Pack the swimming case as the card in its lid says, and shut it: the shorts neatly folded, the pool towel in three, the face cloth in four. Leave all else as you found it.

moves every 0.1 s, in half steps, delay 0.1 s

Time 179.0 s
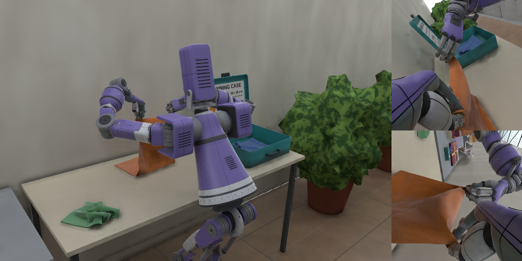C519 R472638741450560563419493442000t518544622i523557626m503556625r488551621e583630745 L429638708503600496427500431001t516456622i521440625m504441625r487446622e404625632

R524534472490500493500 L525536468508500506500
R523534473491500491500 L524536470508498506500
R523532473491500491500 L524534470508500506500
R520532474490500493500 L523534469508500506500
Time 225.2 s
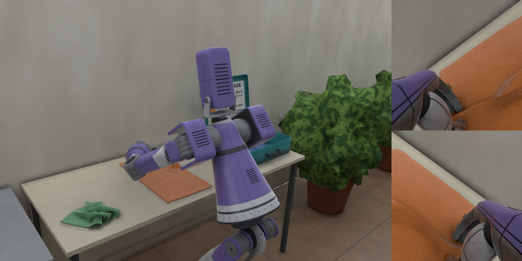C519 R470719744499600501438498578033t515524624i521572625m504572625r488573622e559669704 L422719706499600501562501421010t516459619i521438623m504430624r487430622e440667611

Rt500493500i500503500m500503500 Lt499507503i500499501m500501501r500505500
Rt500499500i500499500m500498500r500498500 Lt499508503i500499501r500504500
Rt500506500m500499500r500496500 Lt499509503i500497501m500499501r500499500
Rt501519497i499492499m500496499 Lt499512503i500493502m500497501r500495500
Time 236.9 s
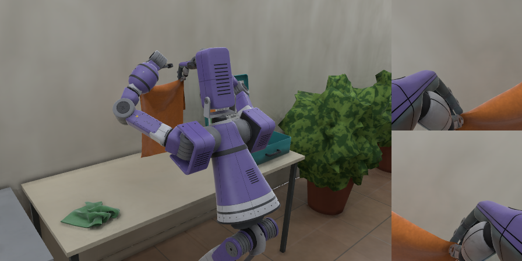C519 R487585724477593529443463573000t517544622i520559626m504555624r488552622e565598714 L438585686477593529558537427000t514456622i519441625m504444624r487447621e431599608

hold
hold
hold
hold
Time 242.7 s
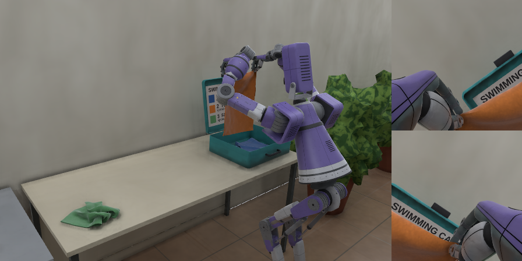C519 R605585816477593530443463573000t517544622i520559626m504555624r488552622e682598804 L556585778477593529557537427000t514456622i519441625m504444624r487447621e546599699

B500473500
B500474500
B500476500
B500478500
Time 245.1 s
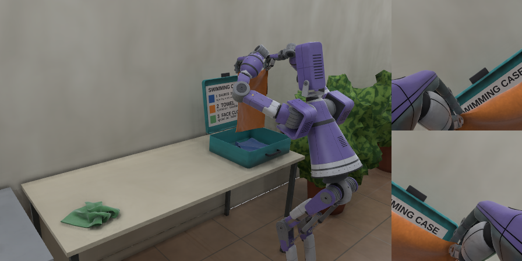C519 R626585832477593530443463573000t517544622i520559626m504555624r488552622e705598821 L578585795477593529557537427000t514456622i519441625m504444624r487447621e569599717

hold
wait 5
R486512509496500498500 L486512509496500498500
R472524519496500495500 L473524518496500495500
R465530525494498495500 L466530523494498495500
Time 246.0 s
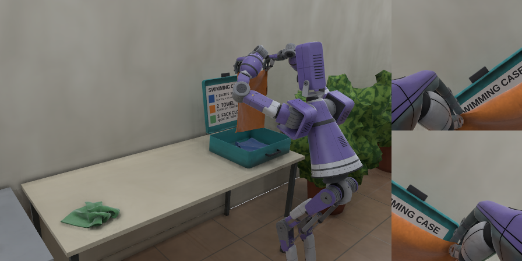C519 R625587833478593528443464574000t517544622i520559626m504555624r488552622e704599821 L576587796478593528557536426000t514457622i519441625m504444624r487447621e569599717

R465528525494498495500 L467528521496498495500
R468528524496500495500 L471528521496500495500
R468528522496500495500 L469528520494498495500
R468528524495498497500 L468528522493498496500
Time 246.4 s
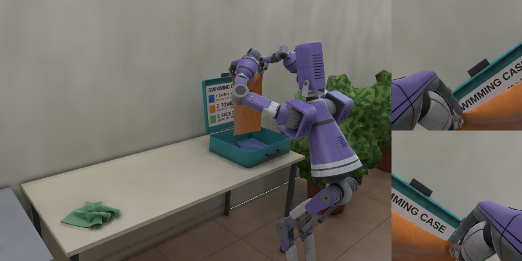C519 R617593838482595524441470575000t517544622i520559626m504555624r488552622e699601821 L569593801482595524559530425000t514457622i519441625m504444624r487447621e568603718

R468528524495498497500 L468528522495500497500
R468528524496500495500 L471528521496500495500
R467528521494500495500 L470530518496498495500
R469530520494498495500 L472530519496498495500
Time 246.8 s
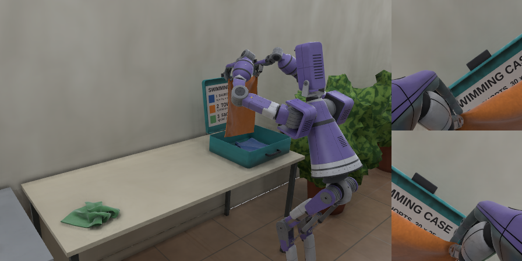C519 R610599843485597520440475576000t517544622i520559626m504555624r488552622e694603821 L563599805485597519561525424000t514457622i519441625m504444624r487447621e568606721

R474532520496498495500 L475532519494500495500
R480534517495500497500 L481534515494500495500
R486538513495500497500 L486538511495500497500
R492538507496500495500e501514503 L492538507495500497500
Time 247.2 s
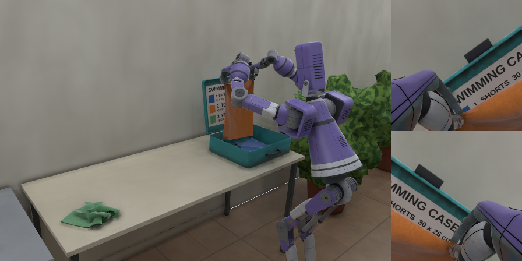C519 R605606847488598515438481576000t517544622i520559626m504555624r488552622e689606820 L558606809488598515562519424000t514457622i519441625m504445624r487447621e569608723

R496536503496500495500e503510504 L496536503496500495500
R504532497 L502530496497500496500
R506528492496500498500 L505528494496500498500
R509524491496500498500 L509526491496500498500e492508485
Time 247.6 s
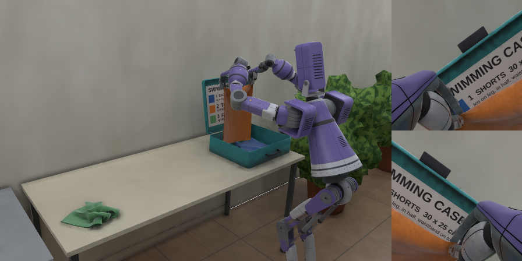C519 R605614847490599512438484577000t517544622i520559626m504555624r488552622e689609821 L557614809491599512562515423000t514457622i519441625m504445624r487447621e568612723

R510522489496500498500 L511522488e491506482
R512522486 L510520485496500498500e493512487
R514520482497500496500 L513522484
R515526480 L516524481497500496500
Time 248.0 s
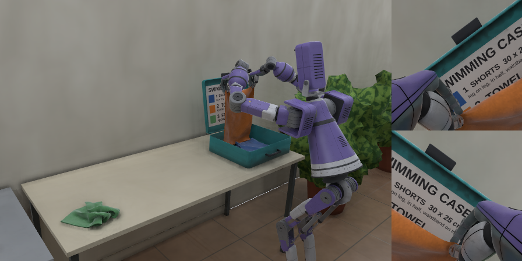C519 R607619844492599510438487577000t517544622i520559626m504555624r488552622e692612822 L560619806492599510562513423000t514457622i519441625m504445624r487447621e566614720

R518522478496500498500 L518520478497500496500
R521524477496500498500 L520526474
R522524475496500498500 L522526475496500498500
R521526472497500496500 L521526472
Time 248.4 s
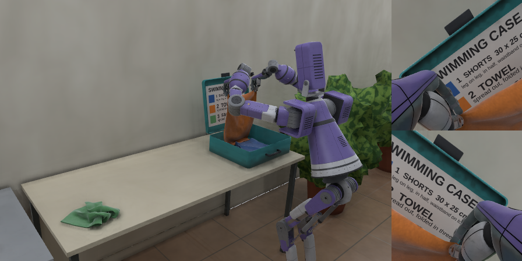C519 R611624839493599508437489577000t517544622i520559626m504555624r488552622e695615824 L564624801493599508562511423000t514457622i519441625m504445624r487447621e564618717

R521526472497500496500 L521526472497500496500
R520526474496500498500 L520526474496500495500
R522526475496500498500 L522526475
R522528475496500495500 L522526475496500498500
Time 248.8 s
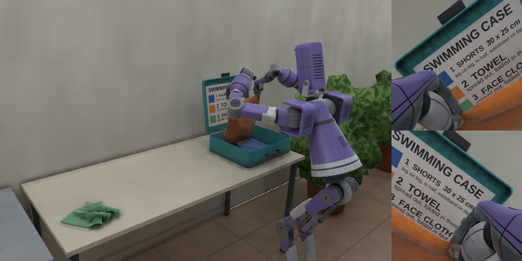C519 R616630833494600506437492577000t517544622i520559626m504555623r488552622e699619825 L569630795495600506563508422000t514457622i519441625m504445624r487447621e563622712

R520528474 L520528474495500497500
R520528474496500498500 L519528476
R519530476496500498500e519508503 L519530476497500496500e495508479
R521528477497500496500 L519530476497500496500
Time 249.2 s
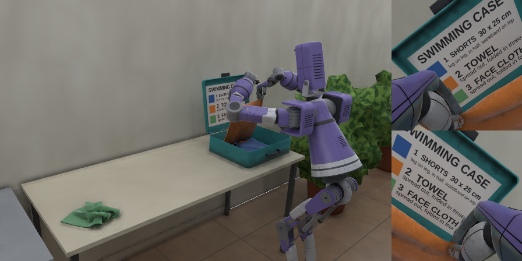C519 R621636828496600504437495578000t517544622i520559626m504555623r488552622e703622826 L573636790497600504563505422000t514457622i519441625m504445624r487447621e561625709

R520528474496500495500 L520528474496500498500
R520530474 L522530475495500497500
R519530476496500498500 L519530476
R521530477497500496500 L519530476497500496500
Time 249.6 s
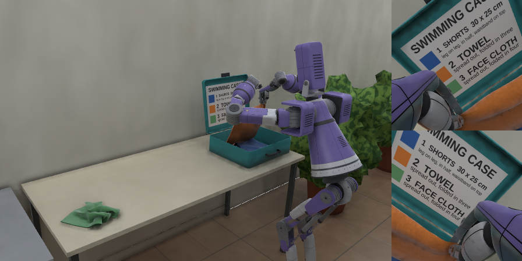C519 R625643822498600502437497578000t517544622i520559626m504555623r488552622e706625826 L577643784498600501563502422000t514457622i519441625m504445624r487447621e560627705

R522532475496500495500 L520530474497500496500
R520530474 L520530474496500498500
R521530472496500498500 L522532475496500498500
R521532472496500498500 L523530473496500498500
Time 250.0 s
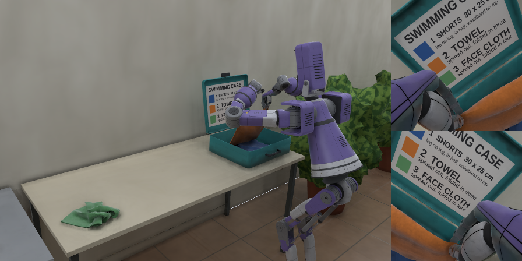C519 R629649817500600500437500578000t517544622i520559626m504555623r488552622e709628826 L582649779500600500563500422000t514457622i519441625m504445624r487447621e560631701

R523532473497500496500 L521532472496500495500
R522530475497500496500 L520530474
R520532474496500498500t502524488 L522532475496500498500
R520532474496500498500 L522532475496500498500
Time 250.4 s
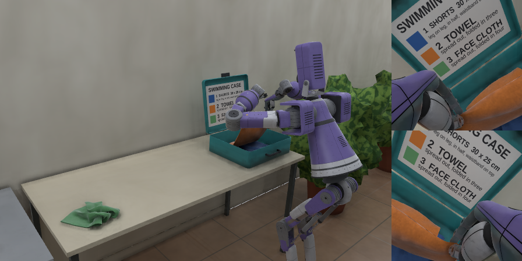C519 R634656811502600498437503578000t517544622i520559626m504555623r488552622e712632826 L586656773502600498563497422000t514457622i519441625m504445624r487447621e560634697

R522530475497500496500 L520530474497500496500
R519528476496500495500i500479492 L519528476497500496500
R515526479m500493497 L517528480495500497500
R516528481495500497500 L516526481495500497500
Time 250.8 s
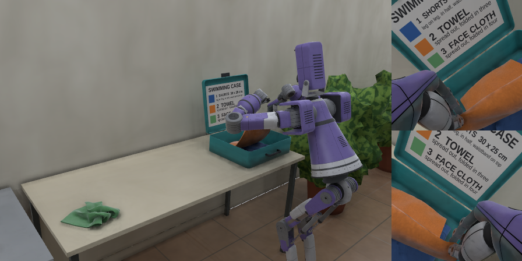C519 R638663806504600495437506578000t518544622i524558626m504555624r488552622e714635826 L591663767504600496563494422000t514457622i519441625m504445624r487447621e560637694

R515526483496500495500t501525487r500499500e509506500 L516526481495500497500
R508516488m501492497 L508516488
hold
R501500498 L500500500
